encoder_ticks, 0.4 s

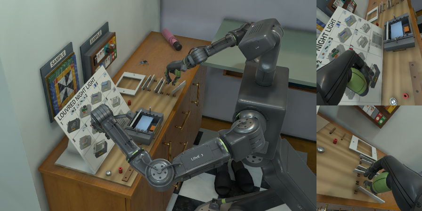R joints 101 80 -112 129 39 -65 80, 448 -344 108, 14 -3 -99, 95 -27 14, 7, tips 15 36 125, 24 58 126, 7 58 126, -10 41 66, -22 39 60. L joints 69 38 -52 78 87 -77 -31, 572 175 144, 0 0 -100, -46 89 0, 0, tips 21 -44 80, 18 -46 124, 6 -44 74, -10 -40 66, -23 -39 60. Torso joints 355. Base. Camera 60 1225 1181, 22 -76 -61, -96 -29 2
3196,2959,773,3517,2497,1307,2953,7,15,36,125,24,58,126,7,58,126,-10,41,66,-22,39,60,2831,2481,1455,2935,3037,1170,1694,0,21,-44,80,18,-46,124,6,-44,74,-10,-40,66,-23,-39,60,355,0,0,2048

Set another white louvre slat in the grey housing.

3163,3042,770,3422,2590,1396,2809,7,15,36,125,24,58,126,7,58,126,-10,41,66,-21,39,60,2831,2480,1454,2934,3037,1170,1693,0,22,-45,80,17,-48,124,6,-43,75,-10,-40,66,-23,-39,60,355,0,0,2048
